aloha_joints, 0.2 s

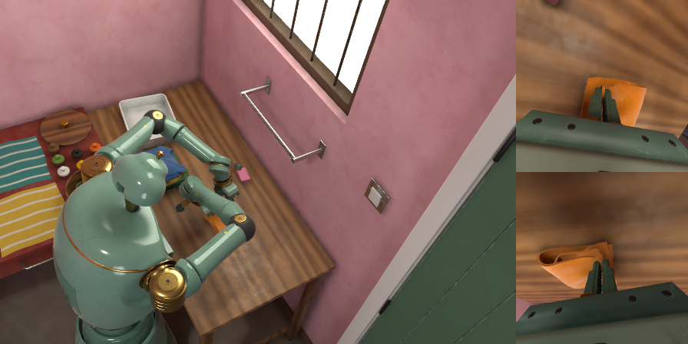R joints 102 -9 -108 91 -145 98 -107, 467 94 41, 40 -7 -91, -4 99 -9, 4. L joints 102 32 -106 97 -114 65 51, 556 93 39, 16 -26 -95, 2 -96 27, 5. Torso joints 220. Base. Camera -169 -821 1672, 43 47 -77, 82 -56 12
[1.778, 0.565, -1.851, 1.694, -1.987, 1.142, 0.888, 0.04, 1.779, -0.157, -1.886, 1.596, -2.524, 1.718, -1.873, 0.04, 0.220, 0.000, 0.000, 0.000]

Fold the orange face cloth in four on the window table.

[1.770, 0.567, -1.852, 1.695, -1.993, 1.133, 0.893, 0.00, 1.772, -0.165, -1.891, 1.584, -2.527, 1.713, -1.872, 0.00, 0.220, 0.000, 0.000, 0.000]
